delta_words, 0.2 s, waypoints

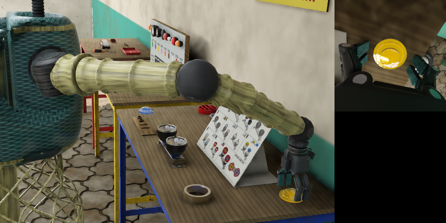R 459 726 1369, 1 100 0, 27 0 -96, 102. Base. Camera 751, 1 31 95, 100 -3 0

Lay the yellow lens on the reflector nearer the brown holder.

R left 1 down 8 tipaway 0 B500500500
